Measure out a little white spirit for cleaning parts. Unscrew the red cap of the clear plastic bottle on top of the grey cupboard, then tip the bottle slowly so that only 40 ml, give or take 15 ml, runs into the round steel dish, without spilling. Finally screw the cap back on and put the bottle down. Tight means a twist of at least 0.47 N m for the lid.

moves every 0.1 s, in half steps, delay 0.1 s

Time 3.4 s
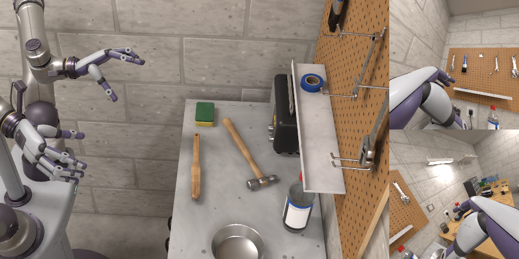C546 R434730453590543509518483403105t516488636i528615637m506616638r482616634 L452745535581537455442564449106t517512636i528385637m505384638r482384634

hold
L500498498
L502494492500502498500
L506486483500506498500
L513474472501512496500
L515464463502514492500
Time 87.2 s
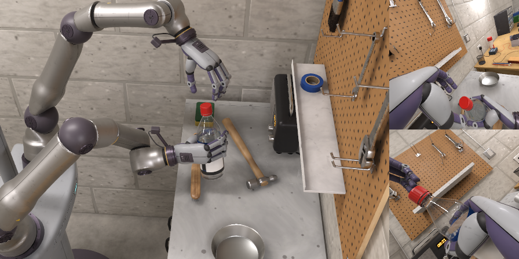C546 R520793527572503569567470431030t514520635i524571637m505561637r487566632 L509753533510596475420523556065t517489637i526408638m505408638r484407634

R500498498 L498500500t500502500i500498500m500498500r500498500
R508498494500500502500 L489498501499496496500t500507500i501492500m500492500r499493500
R518498486501502502500 L476494504498494491500t500513500i501487500m500487500r499487500
R531498473504504501500 L459490508497490487500t500516500i501485500m500484500r499485500
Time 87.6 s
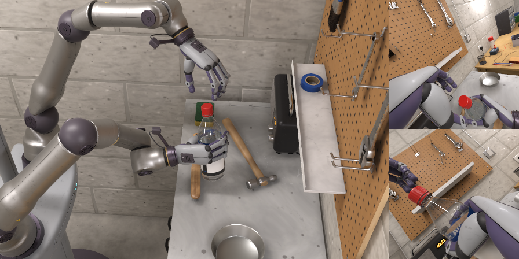C546 R521793526572503569567471431030t514520635i524571637m505561636r487566632 L507753533512596475420525554074t516493637i527403638m505403638r484403634

R544500463505506503500 L448490512496488483500t500517498i502484499m500484500r499484500
R557498452507508504500 L441488514497486479500m500489500r499490500
R570496441509510504500 L441488514497486479500t500505499r499494500
R575496436509510504500 L451490508496488483500t500502500i500499500
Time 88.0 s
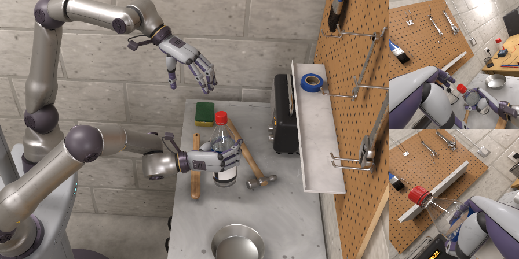C546 R532793517576500565563476426030t514520635i524571637m505561636r487566632 L497750536528593474419537546106t516512635i528385637m505385638r483386634

R578498435509510504500 L459494506495492486500
R578498435509510504500 L474498504498494491500
R578496435511512505500 L483498504499496494500
R577498437511512505500
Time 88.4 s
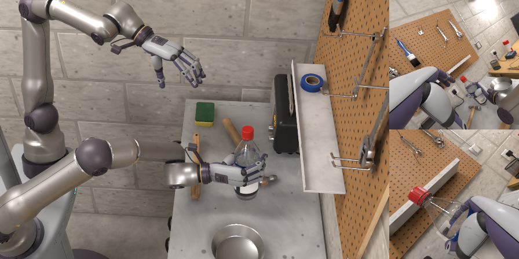C546 R550792503580497560558484420030t513520635i524571637m505561636r487566632 L489749537538589474420546540106t516513636i528385637m505385638r482384634

R575496438509510504500 L498500501
R576496434509510504500 L500500500
R573496438509510504500
R570504443509510504500
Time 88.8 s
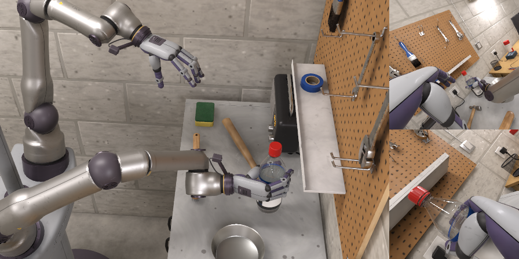C546 R567792489584494553553492415030t513520635i524571637m505562636r487566632 L489749537539588474421546539106t516513636i528385637m505385638r482384634

R557510452507508504500
R542518465505506503500
R529522474
R518520486
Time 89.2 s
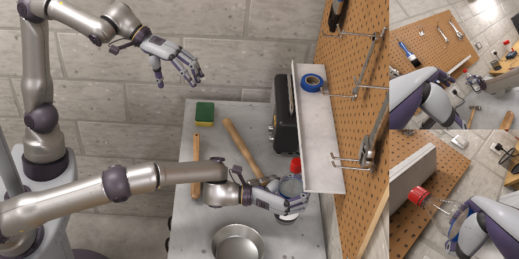C546 R578795479587493549549498413030t513520635i524571637m505562636r487566632 L489749537539589474421546539106t516513636i528385637m505385638r482384634

R511514490
R505508495
hold
hold
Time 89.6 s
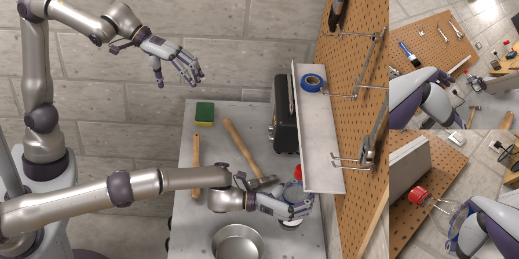C546 R581798477587493548548498413030t513520635i524571637m505562636r487566632 L489749537539589474421546539106t516513636i528385637m506385638r482384634

hold
R500502500501500502500
R500506500
R500508500
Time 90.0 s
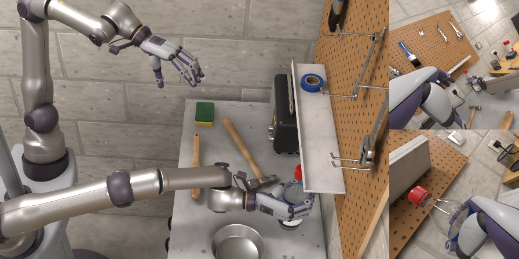C546 R581799477587493548548499412030t513520635i524571637m505562636r487566632 L489749537539589474421546539106t516513636i528385637m506385638r482384634

R498508500
R498508500
R500508500
R500508500t504525496m500499500r500496499
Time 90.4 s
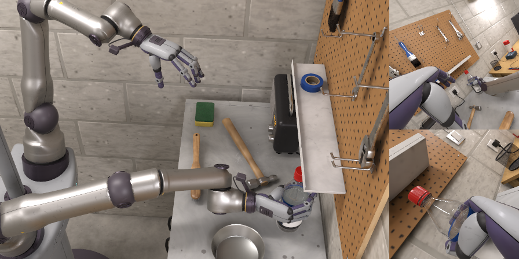C546 R580801477587493548548499412030t513520635i524571637m505562636r487566632 L489749537539589474421546539106t516513636i528385637m505385638r482384634

R500508500
R500510500
R500498500
hold
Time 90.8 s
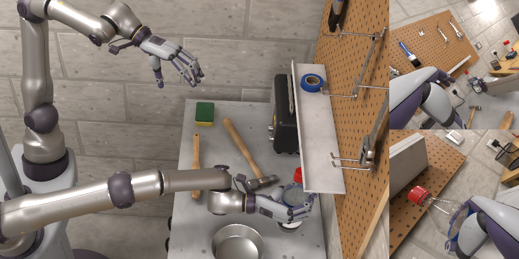C546 R581801477587493548548499412030t514520635i524571637m505562637r487566633 L489749537539589474421546539106t516513636i528385637m505385638r482384634

hold
hold
hold
hold
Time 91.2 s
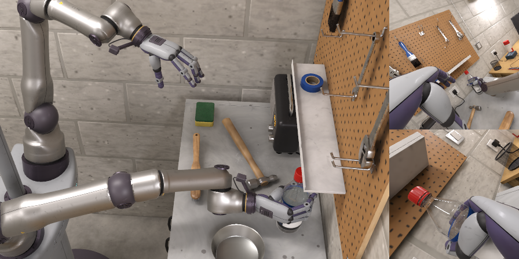C546 R581801477587493548548499412030t513520635i524571637m505562637r487566633 L489749537539589474421546539106t516513636i528385637m505385638r482384634

R500500500500500498500t503519498i499485496r500497499
Rt501507500i500495499m500499500r500499500
Rt500499500i500501500m500501500r500501500
Ri500501500m500502500r500501500
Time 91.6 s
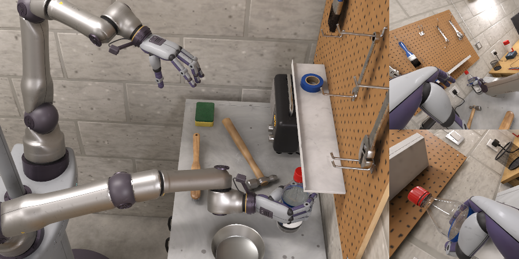C546 R581801477587492548548499412033t513517635i524572637m505562637r487566633 L489749537539589474421546539106t516513636i528385637m506385638r482384634

Rt500501500i500501500m500502500r500502500
Rt501501500i500501500m500502500r500502500
Rt501499500i501505500m500508500r499507500
Rt503493501i501513500m500517499r498518500
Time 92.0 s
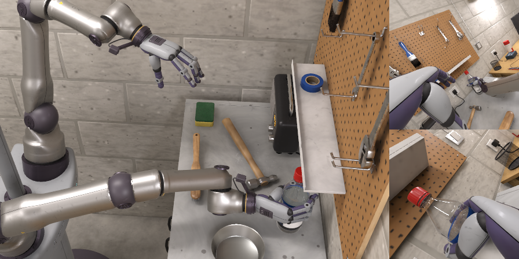C546 R581801477587492548548499412040t513513635i525576638m506565638r487569633 L489749537539589474421546539106t516513636i528385637m505385638r482384634

Rt504486501i502520499m500529499r498526500
Rt504480501i502525499m500527500r498520501
Rt503482500i501515500r499514500
Rt502488499i500504501
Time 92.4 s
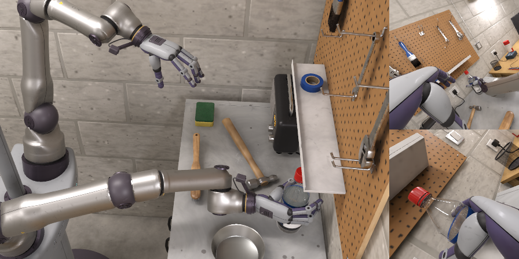C546 R581801477587492548548499412086t517496636i527601637m505595637r484595634 L489749537539589474421546539106t516513636i528385637m505385638r482384634

R498500500t502490498i500501501m500507501r499508500
R494500499t501490496i501507500m500511500r499512500
R491500496t500493497i501510500m500516500r499511500
R487500493t500499499i501508500r499510500
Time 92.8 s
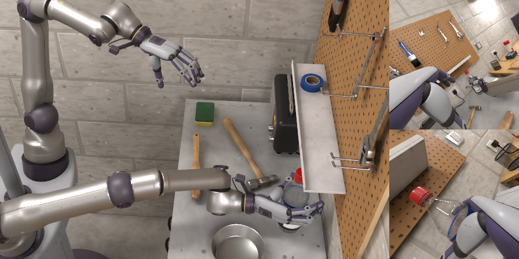C546 R580801477587492548548499412105t519481633i528607638m506607638r483607634 L489749537539589474421546539106t516513636i528385637m506385638r482384634

R481498487t501503501i501506499r499507500
R467496482t501504501
R458496477t498505502
R451494473
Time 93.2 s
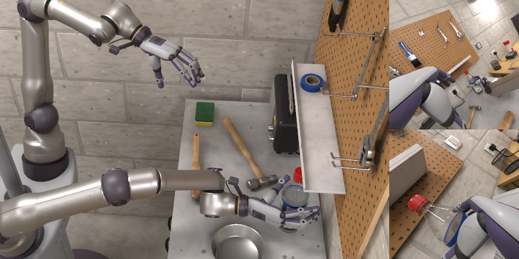C546 R574801474587492548548499412105t520483634i528615637m506616638r482616634 L489749537539589474421546539106t516513636i528385637m506385638r482384634

R448490471t497503502
R446480470t499502501
R446472470
R448462471
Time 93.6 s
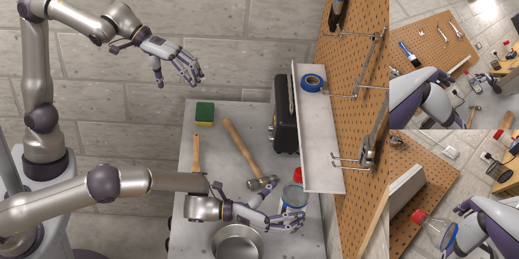C546 R564798468587492548548499412105t516487635i528615637m505616638r482616634 L489749537539589474421546539106t516513636i528385637m506385638r482384634

R448454471
R449450471
R453452472
R462460478
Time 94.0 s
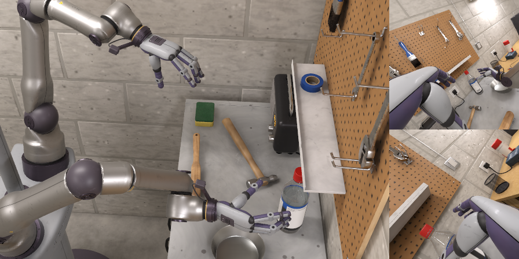C546 R551787461587492548548499412105t516487636i528615637m506616638r482616634 L489749537539589474421546539106t516513636i528385637m505385638r482384634

R473472485
R482482491
R489488493
hold
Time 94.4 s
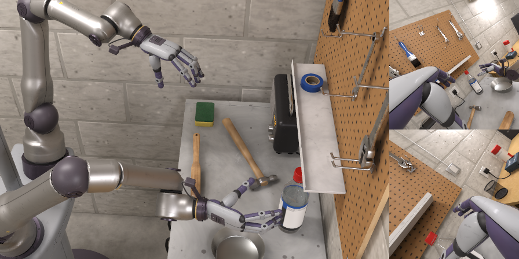C546 R546782458587492548548499412105t516487636i528615637m505616638r482616634 L489749537539589474421546539106t516513636i528385637m505385638r482384634

hold
R500500500
hold
hold
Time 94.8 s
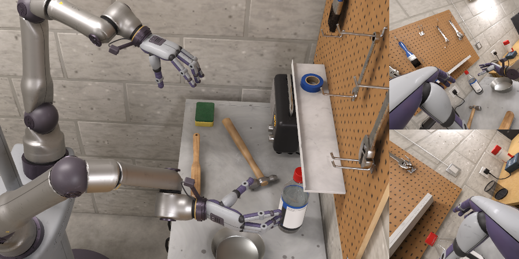C546 R545782458587492548548499412105t516487636i528615637m506616638r482616634 L489749537539589474421546539106t516513636i528385637m505385638r482384634

hold
hold
hold
hold
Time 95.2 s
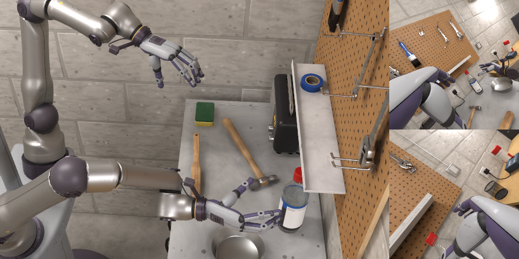C546 R545781458587492548548499412105t516487636i528615637m505616638r482616634 L489749537539589474421546539106t516513636i528385637m506385638r482384634

hold
hold
hold
hold
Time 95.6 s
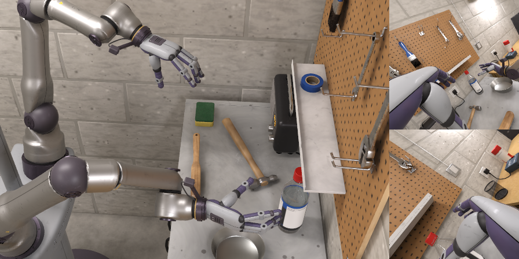C546 R545781458587492548548499412105t516487636i528615637m505616638r482616634 L489749537539589474421546539106t516513636i528385637m506385638r482384634

hold
hold
hold
hold
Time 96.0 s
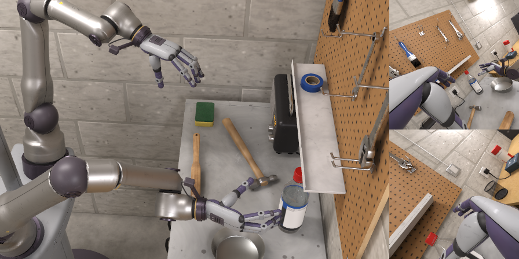C546 R545782458587492548548499412105t516487636i528615637m505616638r482616634 L489749537539589474421546539106t516513636i528385637m505385638r482384634

done
